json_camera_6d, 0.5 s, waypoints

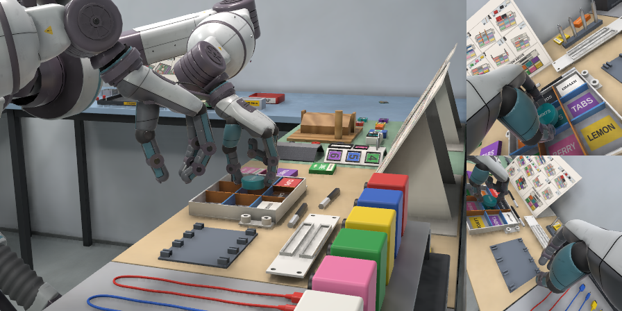R -92 21 997, 2 97 23, 97 -8 24, 16, tips 21 40 154, 30 76 154, 6 76 155. L 42 43 1313, 5 97 22, -93 -4 36, 26, tips 21 -26 153, 22 -89 155, 9 -56 78. Base. Camera 406, -2 -97 -23
{"right": {"position": [-0.092, 0.021, 0.997], "rotation": [-0.254, -0.220, 0.942, 0.967, -0.081, 0.241], "gripper": 0.016, "thumb": [0.021, 0.040, 0.154], "index": [0.030, 0.076, 0.154], "middle": [0.006, 0.076, 0.155]}, "left": {"position": [0.042, 0.043, 1.313], "rotation": [-0.357, 0.224, -0.907, -0.933, -0.038, 0.358], "gripper": 0.026, "thumb": [0.021, -0.026, 0.153], "index": [0.022, -0.089, 0.155], "middle": [0.009, -0.056, 0.078]}, "base": [0.000, 0.000, 0.000]}

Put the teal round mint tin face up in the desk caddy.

{"right": {"position": [-0.093, 0.022, 0.996], "rotation": [-0.249, -0.216, 0.944, 0.968, -0.076, 0.238], "gripper": 0.016, "thumb": [0.021, 0.039, 0.154], "index": [0.030, 0.076, 0.154], "middle": [0.006, 0.076, 0.155]}, "left": {"position": [0.042, 0.051, 1.315], "rotation": [-0.358, 0.225, -0.906, -0.932, -0.031, 0.360], "gripper": 0.012, "thumb": [0.022, -0.027, 0.153], "index": [0.022, -0.087, 0.155], "middle": [0.009, -0.056, 0.078]}, "base": [0.000, 0.000, 0.000]}
